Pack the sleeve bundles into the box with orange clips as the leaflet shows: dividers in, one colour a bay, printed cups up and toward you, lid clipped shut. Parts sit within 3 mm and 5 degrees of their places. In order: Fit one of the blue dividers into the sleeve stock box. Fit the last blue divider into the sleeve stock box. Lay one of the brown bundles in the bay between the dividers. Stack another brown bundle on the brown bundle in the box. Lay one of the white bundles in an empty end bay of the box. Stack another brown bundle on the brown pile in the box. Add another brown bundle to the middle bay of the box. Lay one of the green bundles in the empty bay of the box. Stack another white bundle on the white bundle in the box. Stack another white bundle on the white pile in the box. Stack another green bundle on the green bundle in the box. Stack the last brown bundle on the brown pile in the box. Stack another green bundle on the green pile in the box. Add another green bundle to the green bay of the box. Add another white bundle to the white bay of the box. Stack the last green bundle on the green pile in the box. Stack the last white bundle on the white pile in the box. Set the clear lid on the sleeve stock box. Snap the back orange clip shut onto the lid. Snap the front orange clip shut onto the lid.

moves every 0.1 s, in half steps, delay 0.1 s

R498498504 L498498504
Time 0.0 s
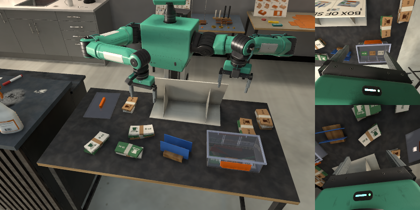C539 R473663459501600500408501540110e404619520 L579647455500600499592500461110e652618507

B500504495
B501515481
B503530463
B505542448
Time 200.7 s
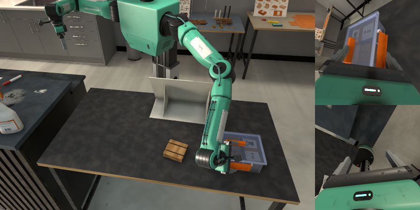C539 R339645584500600500456500590110e342604676 L579702401573554543488571430110e563624453

L498478495
L500480496
L501478498
L500478500
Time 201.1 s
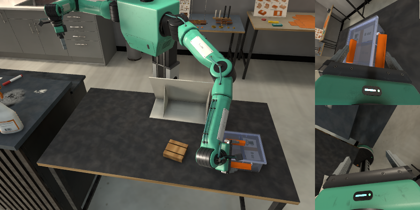C539 R339645584500600500456500590110e342604676 L579699399572554543488571430110e564622453

L501478503
L500480504497500501500
L503484508493500501500
L501488512488500503500
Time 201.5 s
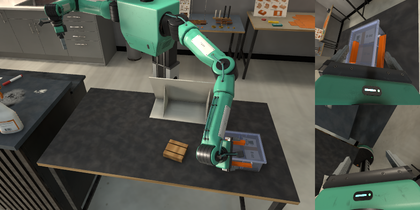C539 R339645584500600500456500590110e342604676 L579694399572555542488570429110e566620454

L502492514483500503500
L503494517479500503500
L503496517480500504500
L502498514485498504500
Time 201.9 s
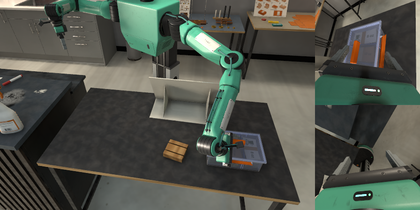C539 R339645584500600500456500590110e342604676 L579693402571562534487559421110e574616458

L500498509490498502500
hold
hold
hold
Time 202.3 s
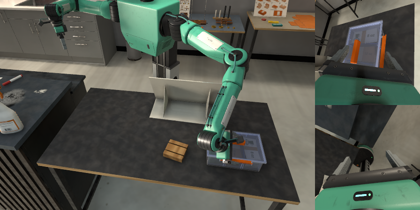C539 R339645584500600500456500590110e342604675 L579693403570564530486554417110e579615460

L501498503
hold
hold
L500496504
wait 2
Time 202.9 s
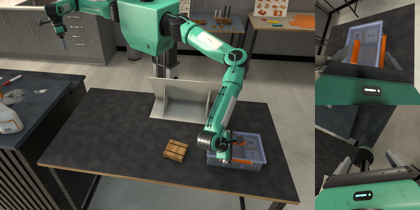C539 R339645584500600500456500590110e342604676 L579693403570564531486554417110e579615460

hold
L501502503493500506500
L501504503488496512500
L503502504493486525500
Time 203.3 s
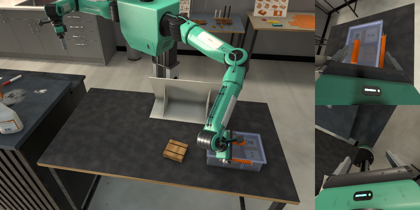C539 R338645584500600500456500590110e342604676 L579693403569566529486552416110e580614461

L502502505503480537500
L502502505504482533500
L500502504502488523500
L500500509496494514500
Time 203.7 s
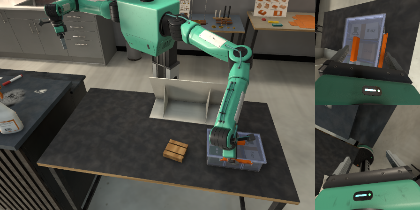C539 R339645584500600500456500590110e342604676 L580694403552578534485548414110e584613464

L502500514490498506500
L503502517485498504500
L501504516480500504500
L502506514476500504500
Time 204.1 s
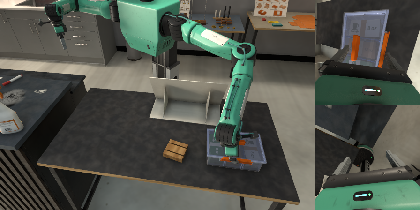C539 R339645584500600500456500590110e342604675 L580695405543584531484541410110e589611467

L501508512475500506500
L503510508473500505500
L500512504471500506500
L499512502473498505500
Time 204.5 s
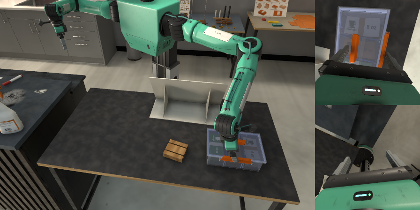C539 R339645584500600500456500590110e342604675 L580697407541590514483523404110e596608475

L500510500478500505500
L498506499488500503500
hold
L499498502
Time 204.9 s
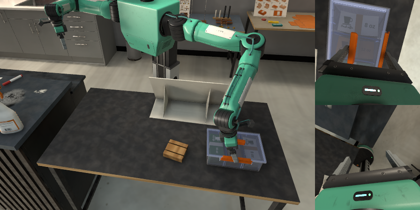C539 R339645584500600500456500590110e342604675 L580699406538593500483507402110e600606479

hold
L501498503500500500478
hold
L501500503
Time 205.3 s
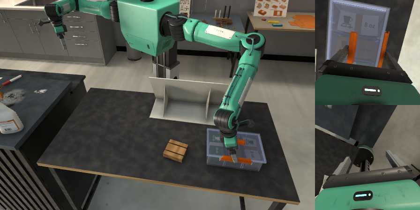C539 R339645584500600500456500590110e342604675 L580699406538593500483507402107e600606479

hold
hold
hold
hold
